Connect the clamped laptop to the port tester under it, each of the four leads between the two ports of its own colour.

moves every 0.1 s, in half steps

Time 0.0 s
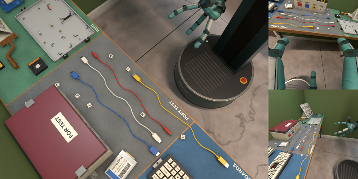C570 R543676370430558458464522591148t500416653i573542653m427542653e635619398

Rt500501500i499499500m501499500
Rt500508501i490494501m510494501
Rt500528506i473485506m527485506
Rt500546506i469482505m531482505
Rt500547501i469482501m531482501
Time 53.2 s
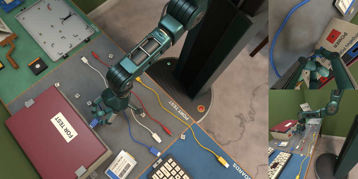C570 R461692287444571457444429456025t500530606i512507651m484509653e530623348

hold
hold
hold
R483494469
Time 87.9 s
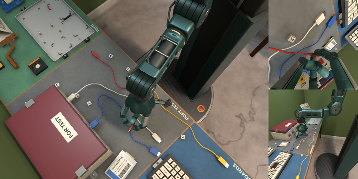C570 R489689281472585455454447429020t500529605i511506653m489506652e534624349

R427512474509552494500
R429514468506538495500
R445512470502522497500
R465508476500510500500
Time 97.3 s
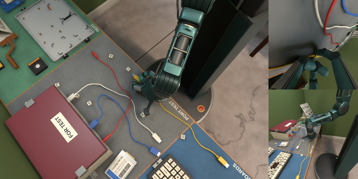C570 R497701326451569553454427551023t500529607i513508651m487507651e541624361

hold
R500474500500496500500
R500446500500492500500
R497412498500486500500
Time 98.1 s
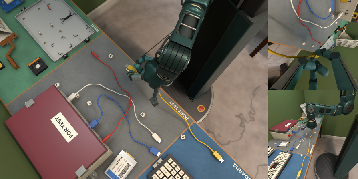C570 R493670324437569536440428534023t500529607i513508651m487507651e544623370

R454448485502438501500
R448478483502434501500
R446500482500434500500
R443518482500432500500
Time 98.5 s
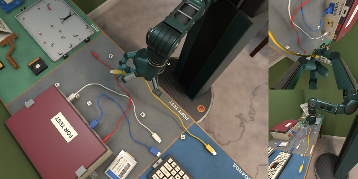C570 R482666320428569502431428503023t500529607i513508651m487507651e549622372

R442528481500432500500
R437536477502432501500
R432546473500432500500
R424560465500436500500
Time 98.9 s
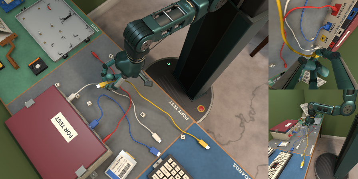C570 R468675314435569468438428470023t500529607i513508651m487507651e551623365

R418570455500442500500
R424572452500458500500
R434566455500474500500
R455548463502486501500
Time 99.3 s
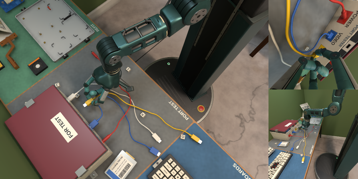C570 R454688305446569452448427455023t500529607i513508651m487507651e534624354

R474530475
R490514487
hold
hold
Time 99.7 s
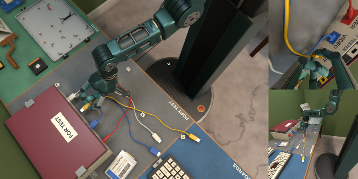C570 R450692301446569451449427453023t500529607i513508651m487507651e529623351

hold
R496500495
R492500491
R490500490
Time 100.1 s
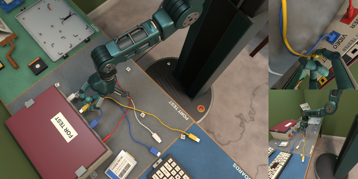C570 R449693300446569451449427453023t500529607i513508651m487507651e528623350

R492500491
R492500497
R494500501
R493498502498500499500
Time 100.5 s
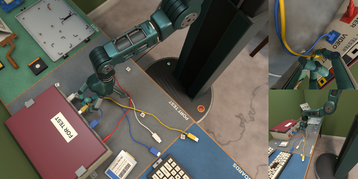C570 R448693299446569451449428453023t500529607i513508651m487507651e526623350

R492500501
R492500497500500500500
R493500492
R490500490
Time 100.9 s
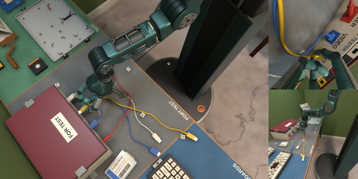C570 R448693299447569451449428453023t500529607i513507650m487508651e525623349

R488500489
hold
hold
hold
R489500492
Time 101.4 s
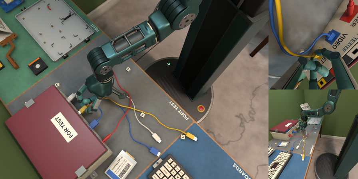C570 R447693299447569451449428453023t500529607i513507650m487508651e525623349

R487500490
R486498489
R484500488
R484500488
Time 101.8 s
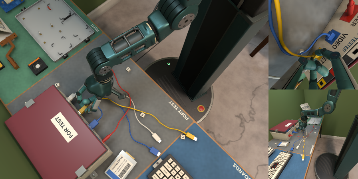C570 R447693298447569451449428453023t500529607i513507650m487508650e524622348

R484498488
hold
R487500490
hold
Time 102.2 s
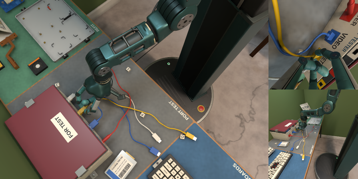C570 R446693298447569451449428453023t500529607i513507650m487508650e523622348

hold
R494500495
R500498500
R503500502
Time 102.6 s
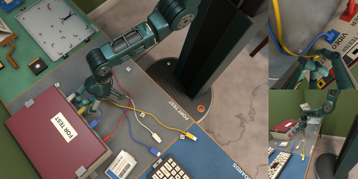C570 R446693298447569451449428453023t500529607i513507650m487508650e524623348

R505500504
hold
R505500504
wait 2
Ri510506499m491505499
